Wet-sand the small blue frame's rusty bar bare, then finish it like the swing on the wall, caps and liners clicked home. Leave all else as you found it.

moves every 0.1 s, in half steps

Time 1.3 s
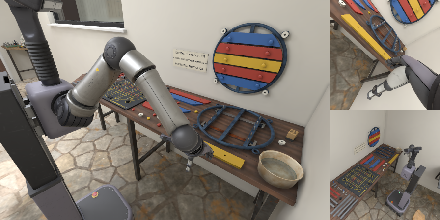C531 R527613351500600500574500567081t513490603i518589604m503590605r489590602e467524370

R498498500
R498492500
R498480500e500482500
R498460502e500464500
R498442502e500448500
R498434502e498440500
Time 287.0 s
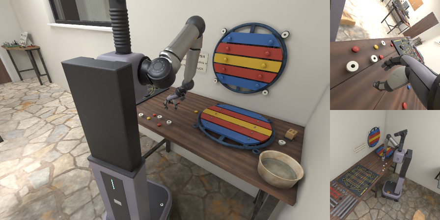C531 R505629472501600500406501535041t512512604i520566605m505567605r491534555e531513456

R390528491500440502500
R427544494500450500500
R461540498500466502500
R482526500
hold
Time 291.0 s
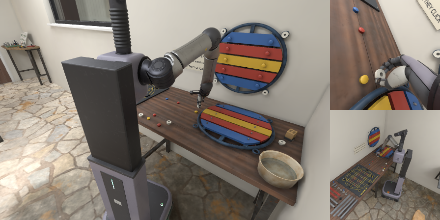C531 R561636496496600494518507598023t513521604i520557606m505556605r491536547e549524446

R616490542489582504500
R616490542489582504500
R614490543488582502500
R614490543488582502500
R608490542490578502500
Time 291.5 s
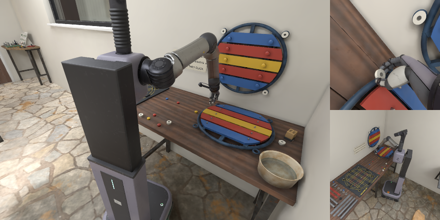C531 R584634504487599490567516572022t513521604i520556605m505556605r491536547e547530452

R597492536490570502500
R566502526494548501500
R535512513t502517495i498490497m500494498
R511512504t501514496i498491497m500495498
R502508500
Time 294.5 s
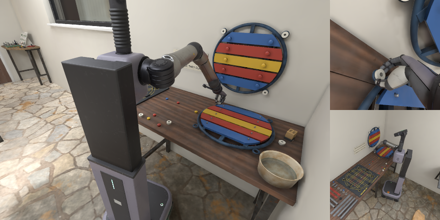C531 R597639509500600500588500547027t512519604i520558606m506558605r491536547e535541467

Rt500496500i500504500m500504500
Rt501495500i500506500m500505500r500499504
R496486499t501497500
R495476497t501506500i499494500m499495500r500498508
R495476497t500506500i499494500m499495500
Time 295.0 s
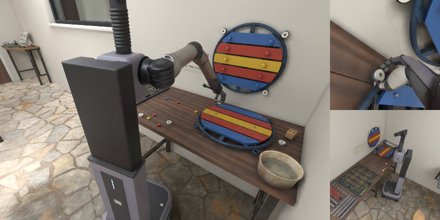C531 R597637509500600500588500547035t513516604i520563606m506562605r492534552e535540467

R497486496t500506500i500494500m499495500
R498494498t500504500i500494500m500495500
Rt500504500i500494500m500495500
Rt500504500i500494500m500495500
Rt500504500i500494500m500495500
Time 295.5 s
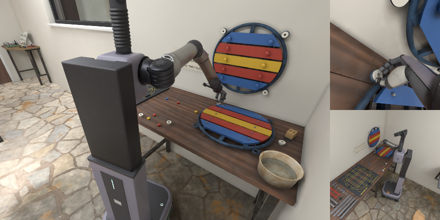C531 R597636509500600500588500547017t513523604i520552606m505554605r492534556e535538466

Rt500504500i500495500m500495500
Rt500504500m500495500
R498504498t500504500m500497500
R498512498t500501500m500499500
R498530498t500506498i499497498m500497498r500500499
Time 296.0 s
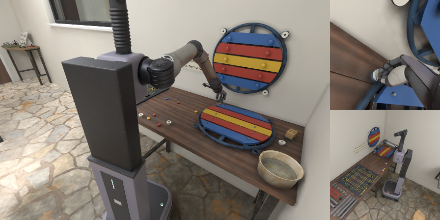C531 R597637509500600500588500547007t513528605i520547606m505548605r492534556e535539466

R498546498t501509497i499494498m500496498r500500498
R498550498t501508498m500497499r500500497
R500542498
R502508498496500503500r500501498
R499476496t502509497
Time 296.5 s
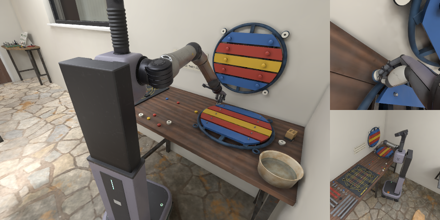C531 R597637509501600502588498547002t512529604i519542604m505544603r492534553e535541467

R499470496t502510497i500499500m500499500r500501498
R500470498t502510497i500498500
Rt500498502i501506502m500504502r500499504
Rt500496502
hold
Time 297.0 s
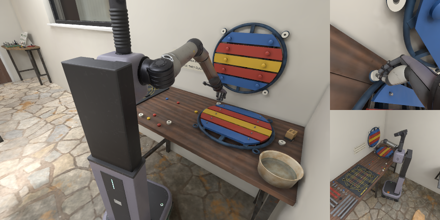C531 R597634509500600500588500547002t513532604i520546605m505546605r492534554e535537466

Rm500501500
hold
hold
R480488492500488500500t500492500i500508500m500508500
R458482482500472500500t500487500i500513500m500513500
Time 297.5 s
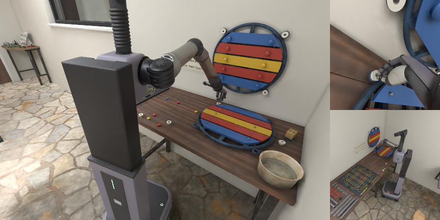C531 R597634509500600500588500547005t513531604i520548606m505548605r492534556e535536466

R417482463500452500500
R380486448500436500500e463430497
R350492434500424500500
R335496429500418500500
R337502428500420502500
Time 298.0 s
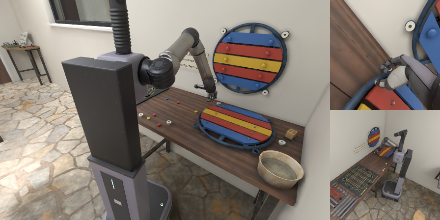C531 R575631499501600500561500580030t513518604i520560606m505560605r492534556e528524466

R352508433500424502500
R388528449500432502500
R424546466500440502500
R458544482498460502500
hold
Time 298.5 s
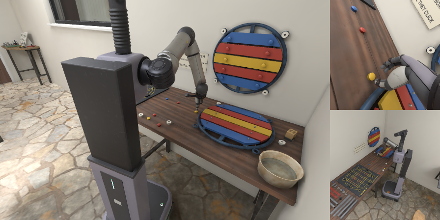C531 R554637490500600500520500598030t513518604i520561606m505560605r492534556e525525468

R491510498500492500500
hold
hold
hold
R500510500
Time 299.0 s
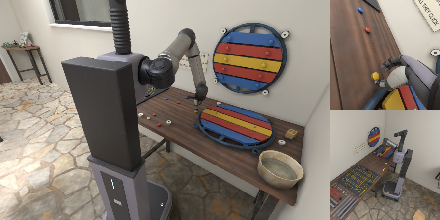C531 R553638489500600500517500599030t513518604i520561606m505560605r492534556e525526468

R500522500
R498530500
R498530500t500505500i500494500m500496500
R498524500i500493500m500495500
R498518498t500505500i500493499m500495500
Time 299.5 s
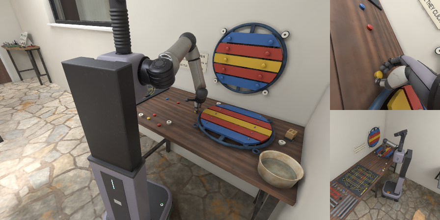C531 R553643489500600500517500599023t513521604i520556606m505557605r492534556e527531469

Rt500504500m500495500
Rt500503499i500497499m500499499
Rt500507498i499496499m500498499r500500498
hold
R498500500i499495499m500497499r500500497
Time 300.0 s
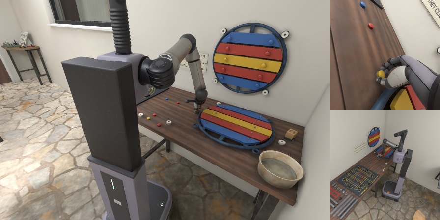C531 R553645489500600500517500599017t512525604i520553605m505554605r492534554e527532469

Rt501507498
R498496500t501508498m500497499r500500498
R498486498t501509498i499494499m500497499r500500498
R501460496m500496499r500500498
R510432490r500500498
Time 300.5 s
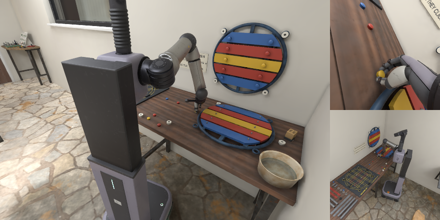C531 R553643489500600500517500599016t512525604i520552606m505554605r492534551e527530469

R537420470500508500500t502510498i499493498r500500498e502432469
R565422448500518500500r500501498
R597436424500528500500t502511497r500501498
R617448410500534500500t501511497
R616460408500534500500t501510497r500501499
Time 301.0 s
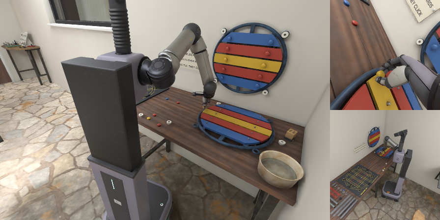C531 R567629479500600500528500596015t513525604i520552606m505553605r492535548e531519461

R602470419500530500500
R566488444
R535506469
R512512487
hold
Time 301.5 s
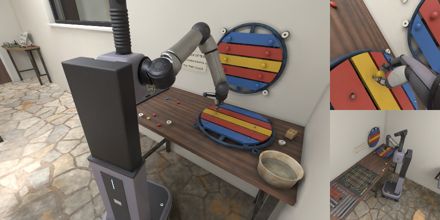C531 R580627469500600500541500591015t513525604i520552606m505553605r492535547e539519454

Rt501512496i499493497m500496498r500501499
hold
R498498500500502500500i499492497m500495498
hold
hold
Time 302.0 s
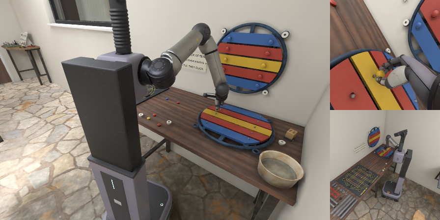C531 R581628469500600500541500591015t513525604i521552605m505553604r491536547e539519454

R496510501
R496520503
R496526501
R498524502
R498520500
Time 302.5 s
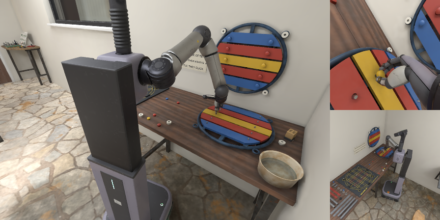C531 R580631469500600500541500591015t513525604i521552605m506553604r491536546e540522455

R498516500
hold
hold
hold
hold
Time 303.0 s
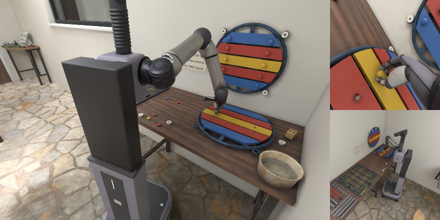C531 R580634469500600500541500591015t513525604i521552605m506553604r491536546e541524455

R498502500t502509497i498494498m500497499
R498504500t501503500i499498500m500499500
Rt500499500i500501500m500501500
Rt500498500i501502500m500502500
Rt500497500i501503500m500504500
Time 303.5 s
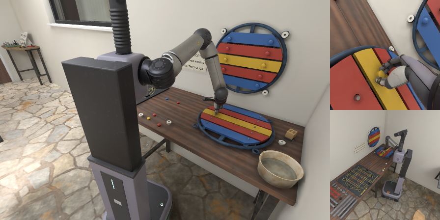C531 R581634469500600500541500591018t513523604i520553605m506554605r492536546e541525455

R498496500t500496500i500504500m500505500
R500480500t500497500i500505500m500503500r500499501
R502466498t500505500i499495500m500496500r500497509
Rt500505500i499495500m500496500
R500482498i499494500m500496501
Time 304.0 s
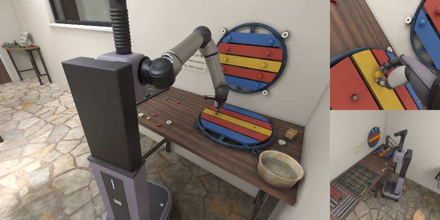C531 R581631469500600500541500591018t513524604i520553606m506555605r492533553e541522455

Rt500504500i500494499m500496500
Ri500495500m500495500
Rt500503500i500495500m500495500
Rt500504500i500496500m500495500
Ri500495500m500495500
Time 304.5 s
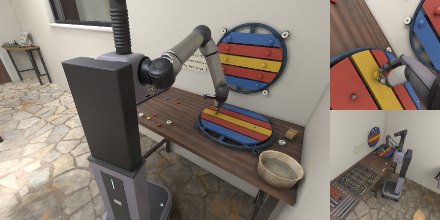C531 R581630469500600500541500591007t513528604i520546605m506549605r492533555e540521454

Rt500504500i500495500m500495500
R498504500t500504500m500495500
R498512500t500504500m500496500
R498528500t499504500
R498540498m500499500
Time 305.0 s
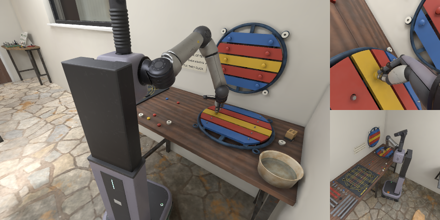C531 R581631469500600500541500591000t513533604i520542606m506542605r492533555e541523455

R497540496t500505498i499496498m500498499
R498534498t501508497i498495498r500501498
R497504496r500500498
R497476496r500500497
R499470496i499494498
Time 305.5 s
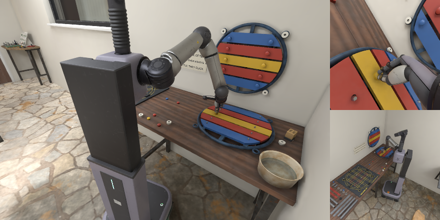C531 R581632469500600501541500591000t512533604i520542606m506540604r492534553e541523454

Rm499498499r500501498
Rt501507498i499497499
R496490499t501509497m499497499r500501498
R498496500t501510496m500496498
Rt502511496i499496498r500501498
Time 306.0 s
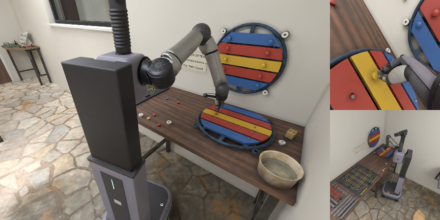C531 R581628469500600500541500591000t512534604i519540605m505540604r491535550e540520454

Rt502511496m500495498r500501498
Rt502512495i498495497m499495497
R484500513t501509496i499497498m499497498r500500499
R460504536t500499499i500505501m500506500r500499502
R432510567t500486500i502516501m500517501r500499505e448502547
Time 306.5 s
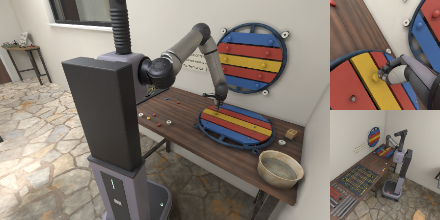C531 R579629470500600500541500591000t513535603i520542605m505542604r491535549e539519455

R404514592t500482501i500518501m500519501
R387516608t500485501i500515500r500499504
R378518614r500499503
R376520614
R374520615
